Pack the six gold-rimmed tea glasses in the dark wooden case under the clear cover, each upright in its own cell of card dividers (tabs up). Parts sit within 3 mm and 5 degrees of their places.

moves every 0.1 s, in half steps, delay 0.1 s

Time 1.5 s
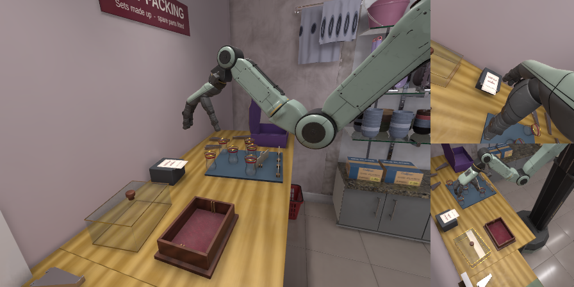C519 R482546436500600500412500547115t519487648i527625649m505626650r484626645e567540386

hold
Rm500498500
Ri497500500m500477498r500488501
Ri495500500m501448482r500451492
Ri493500499m502437455r502431465
Rm502456451r503443438
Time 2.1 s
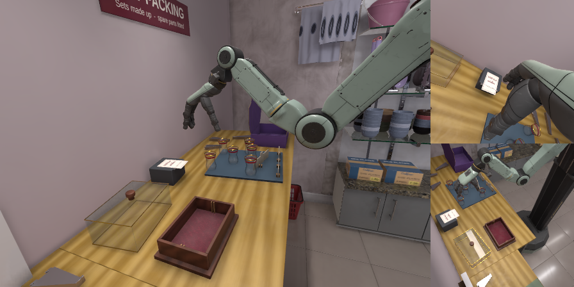C519 R482546436500600500412500547104t519487648i524625649m505596645r484604646e567540386

Rm502482467r504475447
Rm501496487
Rm500499493r500500492
Ri500501500m500500494
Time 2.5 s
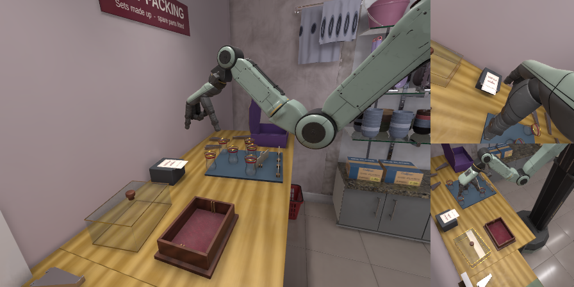C519 R482546436500600500412500547081t520487647i520621650m508553595r487548582e567540386

R507502505t500503501i500497500
R520508512500502500500t500507501i500493500
R537516524501506502500t500510501i500491500
R557524537502508503500t500510500i500491500
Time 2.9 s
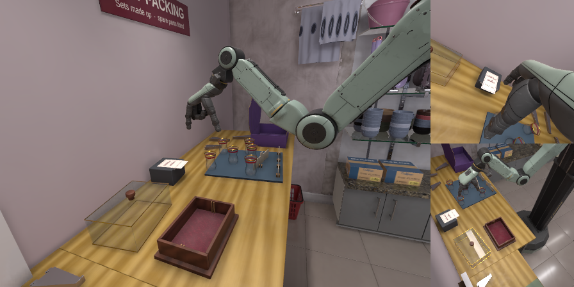C519 R484547437500600500412500547075t520490648i520616650m508553590r487548580e569541386

R570528547502510503500t500510500i500491500
R577532552502510503500t500510500i500490500
R579534552502510503500t500511500i500489500
R582536552502512503500t500511500i500489500
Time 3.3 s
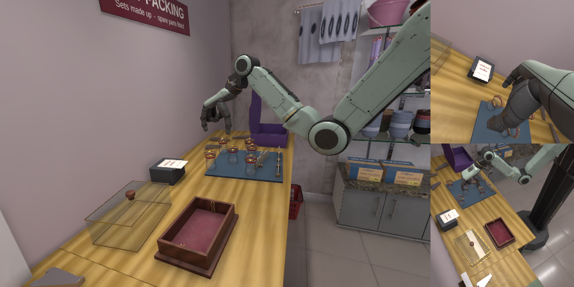C519 R498553447497600502415497553055t520504649i520604650m508553590r487548580e579546386

R582536552502512503500t500511500i500489500
R581534554502512503500t500510500i500490500
R579534552502512503500t500510500i500490500
R579534552502512503500t500510500i501489500
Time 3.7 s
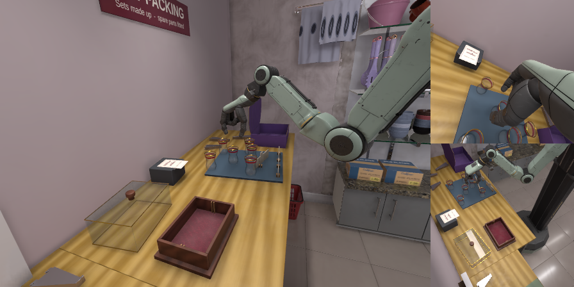C519 R516561458495600504421493560034t520518649i520590650m508552590r487548580e591551384

R579534552502510503500t500510500i501489500
R581534554502510503500t500510500
R581536554502512503500t500510500i500495500
R581534554504512502500t500502499i500496499
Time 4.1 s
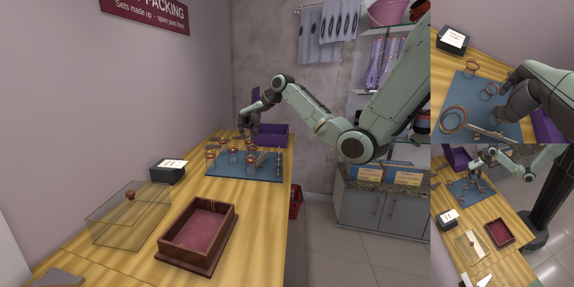C519 R534568470492600506426490567016t520530649i521577650m508552589r487548580e600553383

R577532549504510502500t501511497i502485496m500500497r500500497
R568530543502510503500t500502500i500499500m500500501r499500500
R552522533501508502500t499501501m500500501r500500501
R533514522503506500500t499497501i499504502
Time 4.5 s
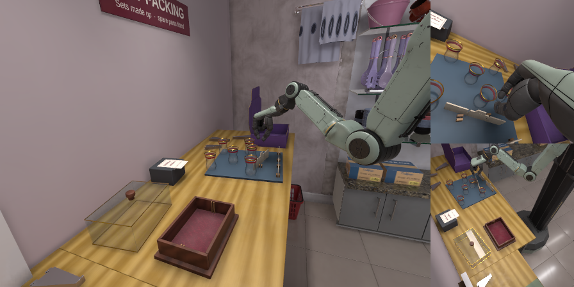C519 R551576481490599508432487572001t520540647i522567648m508552588r487548578e606554382

R517508512t501510497i502490497m500500498r500501498
Rt500502500i500501500m499500500r500501500
Rm500500501r500500501
Rm500500501
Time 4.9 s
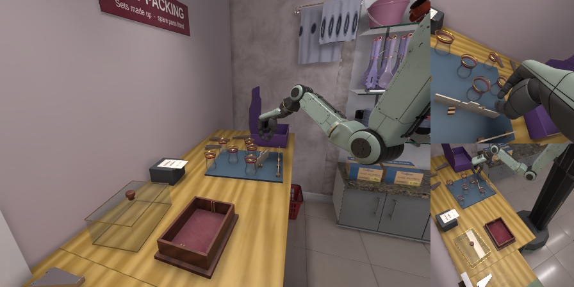C519 R556578485490599509434486574000t520543647i522567648m508553589r486549579e607554382

hold
R501508502
R501522502
R503538500
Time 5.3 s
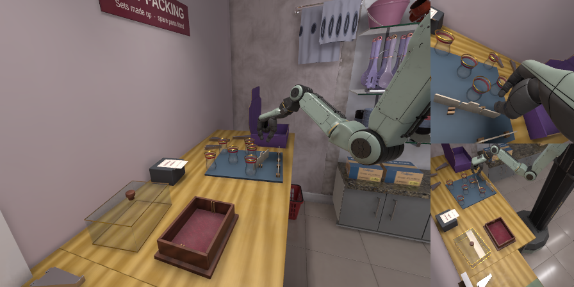C519 R556578485490599510434486574004t519539649i521573650m508553590r487549580e607554382

R503550500
R502556499
R502558499
R500548500t500504500i500497500
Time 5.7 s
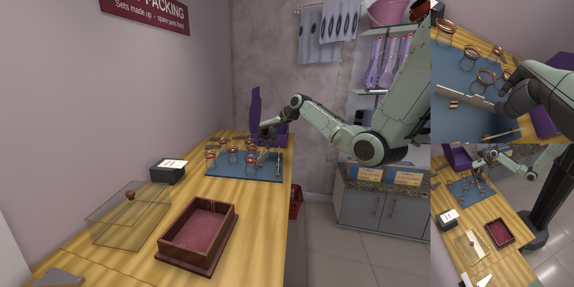C519 R556589485490599509434486574004t519539649i521573650m508553590r487549580e608555380

R500534500t500505500i500496500
R500518500t500505500i500496500
R502506499t500504500i501496500
Rt500504500i501496500
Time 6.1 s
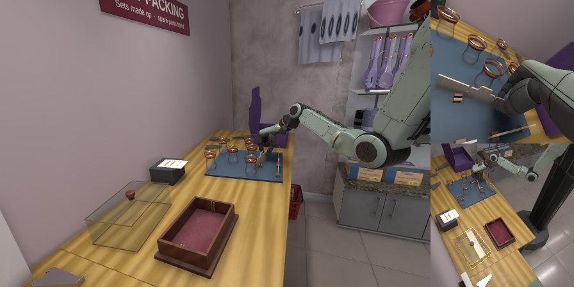C519 R556597485490599509434486574000t520544649i521569650m508553590r487549580e609556379

Rt500504500i501496500
Rt500504500i500496500
R500490500t500506498i500494498m500500499r500500499
R500476500t502517493i503483493m500500496r500500497
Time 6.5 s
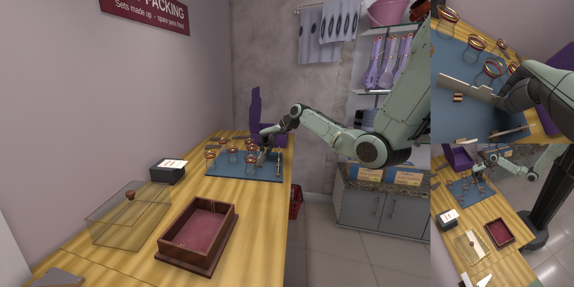C519 R556597485490599510434486574000t520547649i522566651m508553590r487549580e609556378

R498452501t503528487i505473486r500500496
R499430498t504529486i506472485m500500496r500500496
R498418497t504529487i505472486m500500496r500500497
R494416492497500500500m500500496r500500497
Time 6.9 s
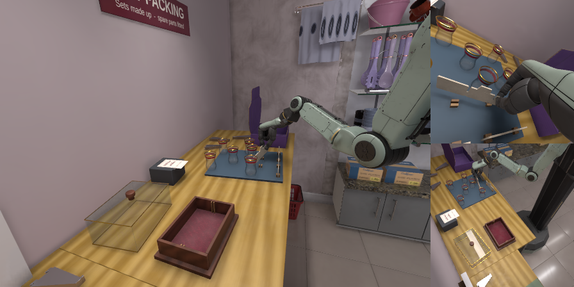C519 R556587485490599510434486574000t519549648i523564649m508553585r487549576e608555380

R479432473498498497500m500500496r500500497
R460458443496496495500m500500496r500501497
R445482421495496494500m500500496r500501497
R439494413495496494500
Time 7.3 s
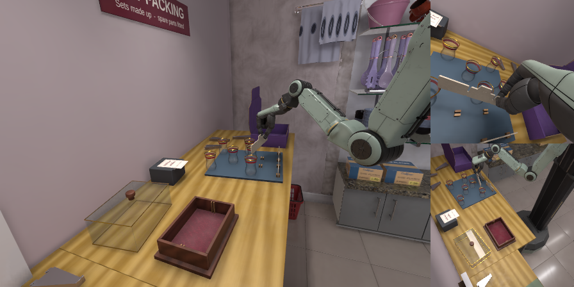C519 R552572478491599508433488573000t519549648i522564650m508553580r487549572e606555380

R438500412495494494500m500501497r500501497
R439502413494494492500
R440502415495496494500
R439502413495494494500r500501499
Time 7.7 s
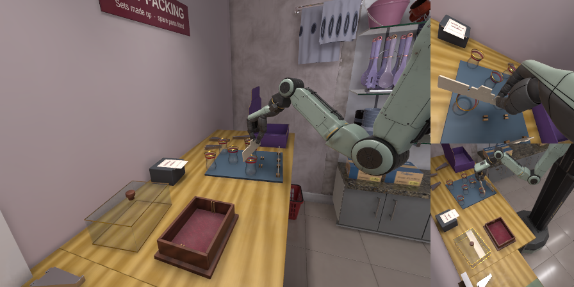C519 R538572459497600505430494571000t519549648i522564650m508554576r487550569e603557373

R440500412495494494500
R439500413495496494500
R439502413495496494500
R439502413495494494500
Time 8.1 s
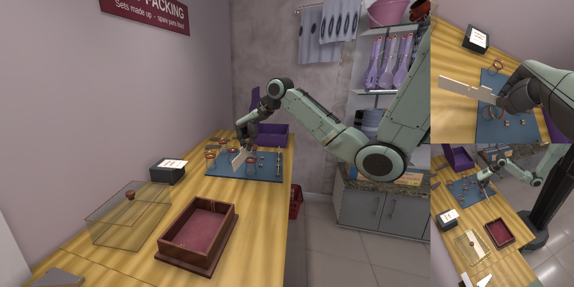C519 R525572439502600502428500569000t519549648i522564650m508554576r487551568e601557367

R440502412495494494500
R440502412494494492500
R440502415494494492500
R439504416495496494500
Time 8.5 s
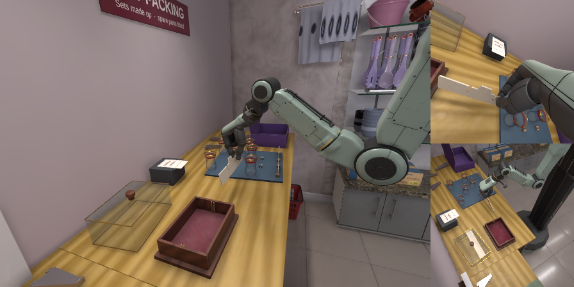C519 R512573419508600499425506566000t519549648i522564650m508554576r487551568e596557364

R439510413495496494500
R440510412495494494500
R442512413495494494500
R440512415495494494500
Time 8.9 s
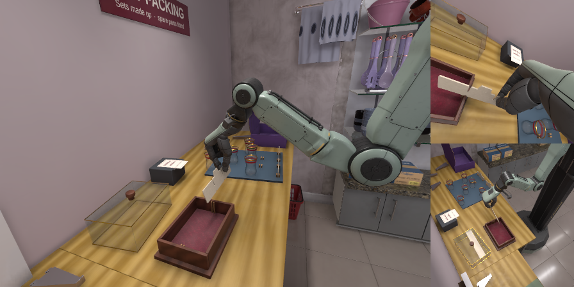C519 R499574400514599497423513563000t519549648i522564650m508554576r487551568e588555361

R443518418493496495500
R447526427493496495500
R461532444496496495500
R477530465
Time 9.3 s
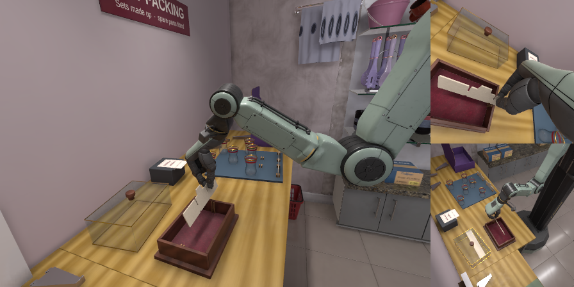C519 R487579382519598494422519560000t519549648i522564650m508554576r487551568e579552357

R490520485
R498508497498498501500
hold
hold
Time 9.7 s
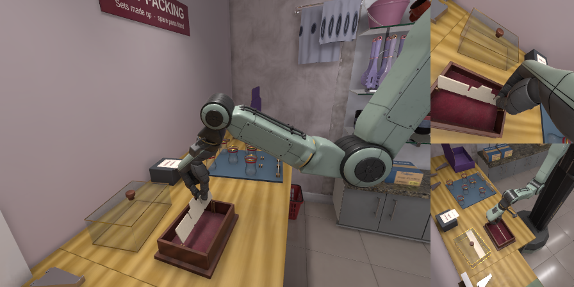C519 R483583377520598494421520558000t519549648i522564650m508554576r487551568e578552356

hold
R502502499496502501500
R503504500494502502500
R503506500494502502500
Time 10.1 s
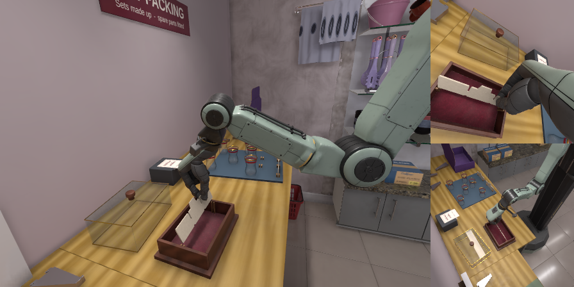C519 R483583377520598492421521558000t519549648i522564650m508554576r487551568e578552356

R501506502494502502500
R501504502
hold
hold
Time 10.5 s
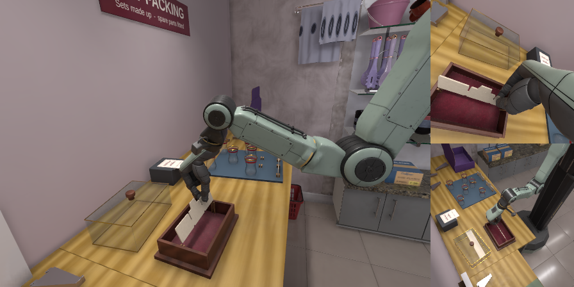C519 R484585377518598488422522558000t519549648i522564650m508554576r487551568e579552357

R500504500501500502500
R500510500t506528487
R500510500
R500506500
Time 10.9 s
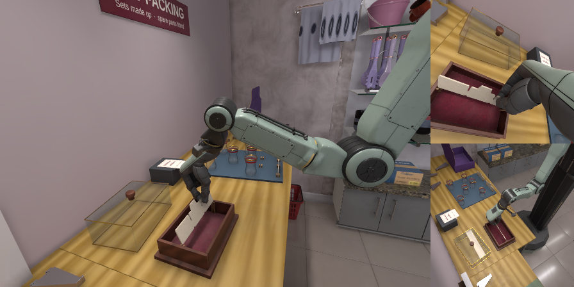C519 R484586377518598489422521558000t519549648i522564649m508554576r487551568e580553357

R498504501
R498502501500500503500
R502500499504500512500
R509500495509500521500
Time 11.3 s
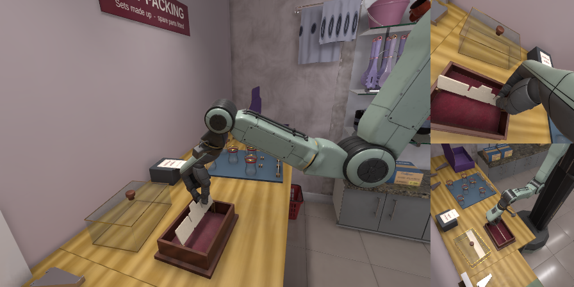C519 R483587377516598489421519559000t519549648i522564650m508554576r487551568e580553357

R515500493511500527500
R517502492512500528500
R518508494514500530500
R516510495512500528500
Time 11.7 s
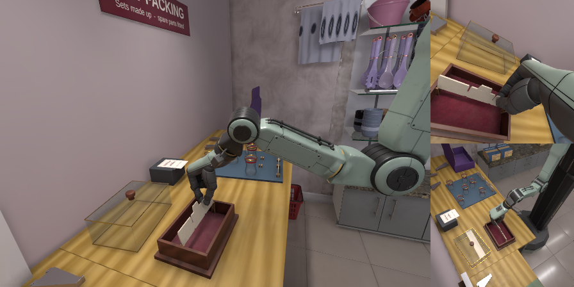C519 R486587376496600498419498559000t519550648i522565650m508554576r487551568e594557354

R511506494506500518500
hold
hold
hold
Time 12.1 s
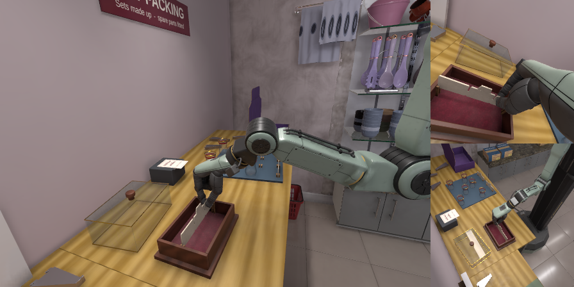C519 R487588376485599502420487559000t519550648i522564650m508554576r487551568e604559352

R501512502
R501524502
R501532502
R501534502
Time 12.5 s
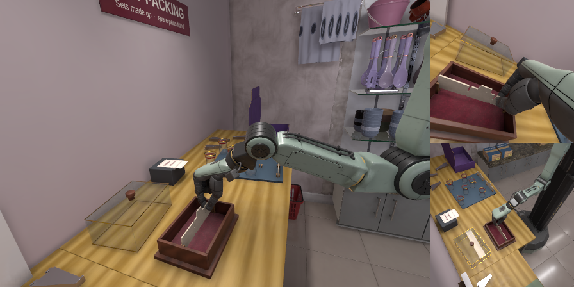C519 R487592376486599502420487559000t519550648i522564650m508554576r487551568e605559352

R501528502
R501516502t504521491i504478490
R501508502t501507498i501492498
Rt500499500i499500500
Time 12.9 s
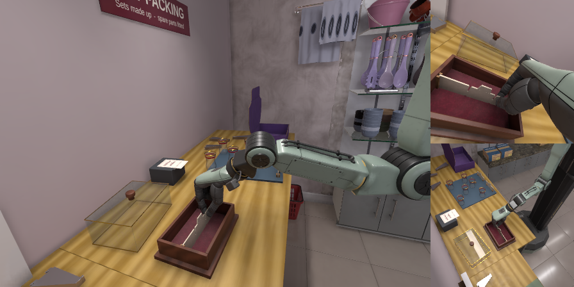C519 R487596376486599502420487559000t520549648i523565650m508554576r487551568e606559352

Ri499500500
Ri500501499
Rt500500499
Rt500498500i499503500
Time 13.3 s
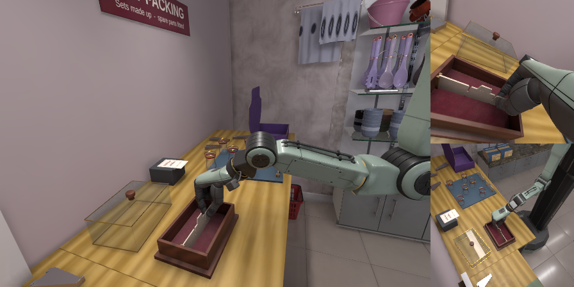C519 R487597376486599502420487559000t519547648i522566650m508554576r487551568e606559352

Rt500493500i499507500m500499503r500499503
Rt500492500i499508500m500500505r500498507
Rt500494500i499505500m500497506r500497508
Rt500498501i500501501m500499507r500499507
